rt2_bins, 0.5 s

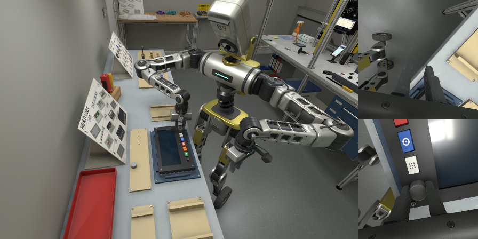R 286 -94 923, 0 0 -100, 82 -58 0, 26. L 380 290 1033, 0 0 -100, 98 -20 0, 21. Base. Camera 877 424 1645, -57 -51 -64, -70 72 5

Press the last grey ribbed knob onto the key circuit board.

0 128 128 134 128 128 128 162 128 128 128 128 128 128 206 128 128 128
